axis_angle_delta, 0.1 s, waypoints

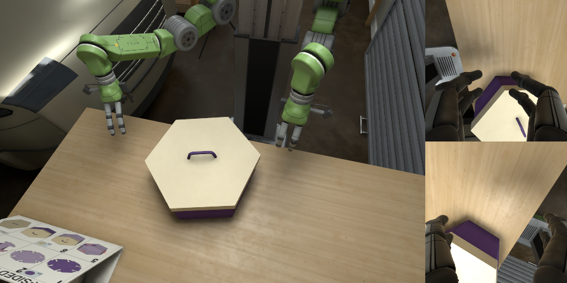R 471 -422 169, 18 10 -98, -92 -34 -21, 126, tips 18 -88 138, 18 88 138, -18 88 138, -18 -88 138. L 455 152 203, 22 -3 -98, 97 -10 22, 49, tips 18 33 146, 18 -32 146, -18 -33 147, -18 33 146. Base. Camera 932 90 868, -52 -20 -83, -27 96 -6

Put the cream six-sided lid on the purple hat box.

right position: 0.1 -0.1 -0.1; rotation: -0.82 0.57 0.00 0.1; thumb: 0.0 0.0 0.0; index: 0.0 0.0 0.0; middle: 0.0 0.1 0.1; ring: 0.0 0.0 0.0
left position: 0.0 0.0 -0.1; rotation: 0.74 0.45 0.49 0.8; gripper: 5.0; thumb: 0.0 0.0 0.0; index: 0.0 -0.1 0.0; middle: 0.0 0.0 0.0; ring: 0.0 0.0 0.0
base: -0.1 0.0 0.0
